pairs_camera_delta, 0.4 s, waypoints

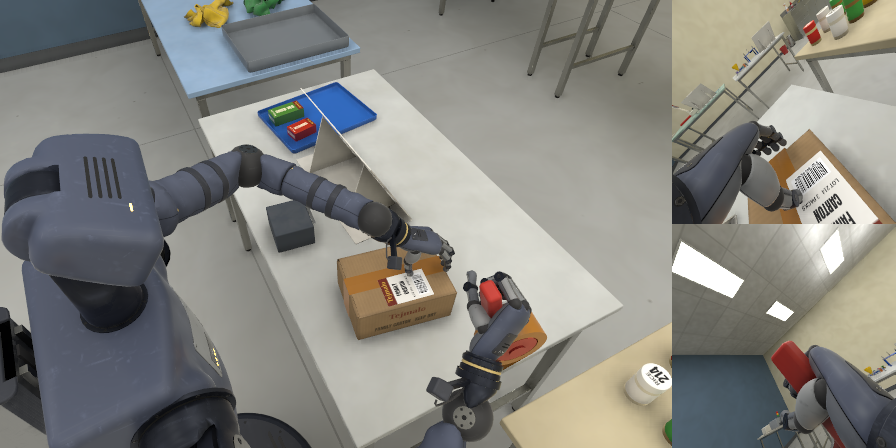R 230 67 722, -16 -84 52, 74 -45 -50, 0, tips -4 19 122, 20 36 76, 5 31 75, -8 22 72, -18 23 77. L 216 106 1095, 16 65 75, -98 20 3, 68, tips 14 -7 125, 21 -90 125, 4 -90 125, -13 -91 122, -27 -90 109. Base. Camera 1024, -3 -67 -75

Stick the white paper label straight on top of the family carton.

R: position x=-1 y=+0 z=-2 rotation rx=-0.4 ry=+0.3 rz=-0.3 thumb thumb_x=-4 thumb_y=+5 thumb_z=-2 index index_x=+0 index_y=-1 index_z=-4 middle middle_x=+0 middle_y=+0 middle_z=-3 ring ring_x=+0 ring_y=+0 ring_z=-3 little little_x=+3 little_y=+1 little_z=+0 | L: position x=-14 y=-27 z=-40 rotation rx=-5.1 ry=+6.4 rz=-15.0 grip=+17 thumb thumb_x=+2 thumb_y=+10 thumb_z=+0 index index_x=+0 index_y=-7 index_z=+0 middle middle_x=+0 middle_y=-7 middle_z=+0 ring ring_x=+0 ring_y=-6 ring_z=+0 little little_x=-1 little_y=-8 little_z=-3 | base forward=+0 left=+0 turn_left=+0.0
